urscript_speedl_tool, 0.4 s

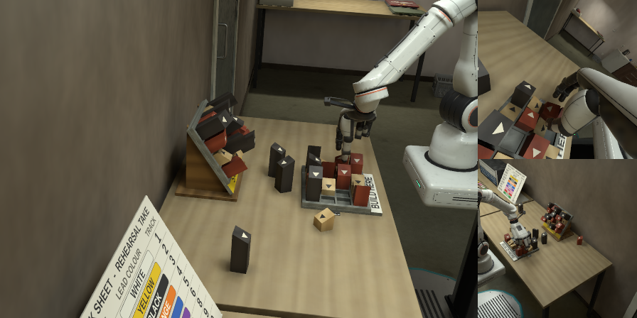R 382 711 1567, -3 100 1, 10 -1 99, 59, tips 21 26 177, 33 106 178, 9 106 178, -14 59 84, -31 57 76. Base. Camera 814, 3 44 90, 100 -6 0

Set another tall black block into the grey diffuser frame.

speedl(in_tool([0.132, -0.010, -0.119, -0.01, -0.02, 0.21]), a=5)
rq_move(134)
set_thumb([0.000, 0.000, 0.000])
set_index([0.000, 0.000, 0.000])
set_middle([0.000, 0.000, 0.000])
set_ring([0.000, 0.000, 0.015])
set_little([0.000, -0.002, 0.011])
set_base([0.000, 0.000, 0.000])
